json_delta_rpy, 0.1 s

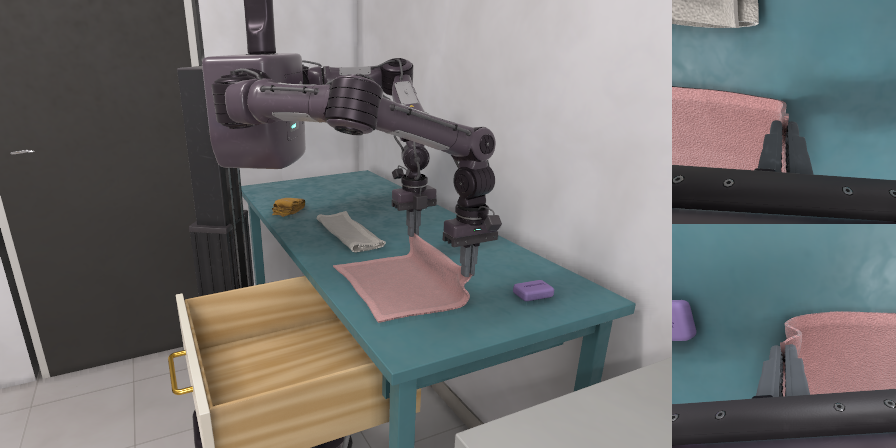R 580 -203 899, 1 0 -100, -86 -51 -1, 3. L 445 24 899, 1 0 -100, 86 51 1, 4. Base. Camera 506 -1233 1383, -20 92 -35, 98 21 -3

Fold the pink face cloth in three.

{"right": {"position": {"x": -14.4, "y": -8.7, "z": -4.9}, "grip": 0.00}, "left": {"position": {"x": -13.4, "y": -8.3, "z": -4.9}, "grip": 0.00}}
